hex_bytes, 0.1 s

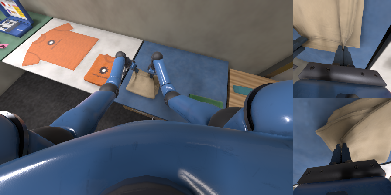R 45 740 519, -13 99 -1, -44 -7 -90, 7. L -92 742 580, 43 89 13, -77 29 56, 6. Base. Head -6 67. Camera 1600, 0 92 39, 100 0 0

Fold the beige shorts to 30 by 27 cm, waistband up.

800800800800800800F1D800800800800800800EBD800800800800800
